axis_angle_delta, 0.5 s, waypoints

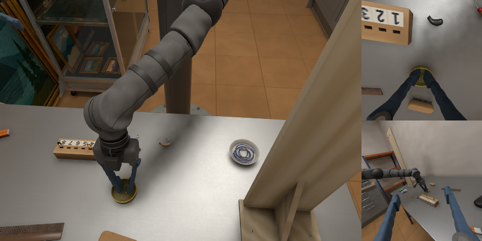R 492 -388 271, 51 86 -8, 85 -51 -13, 124. L 724 35 18, 23 4 -97, -15 99 0, 11. Camera 953 252 647, -61 -15 -78, -23 97 -1

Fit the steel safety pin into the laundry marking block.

right position: 0.1 0.0 0.0
left position: -0.1 0.0 -1.0; gripper: 0.6
